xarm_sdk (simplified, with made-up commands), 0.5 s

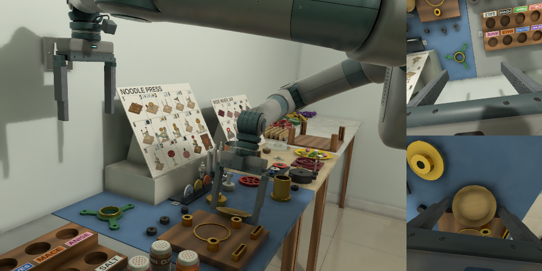R 462 -35 28, 2 28 -96, -100 8 0, 123. L 753 226 312, 0 0 -100, 4 100 0, 128. Base. Camera 151 808 449, 44 -87 -22, -89 -46 5
right.set_servo_cartesian([461.5, -35.0, 27.8, 180.0, 16.5, -94.7])
right.set_gripper_position(815)
left.set_servo_cartesian([752.8, 225.9, 312.5, -180.0, 0.3, 177.8])
left.set_gripper_position(850)
base.move(0.0, 0.0, 0.0)

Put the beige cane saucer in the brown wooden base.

right.set_servo_cartesian([461.3, -35.5, 31.2, 179.9, 16.4, -94.8])
right.set_gripper_position(650)
left.set_servo_cartesian([752.9, 225.9, 312.4, -180.0, 0.3, 177.8])
base.move(-0.1, 0.1, 0.0)
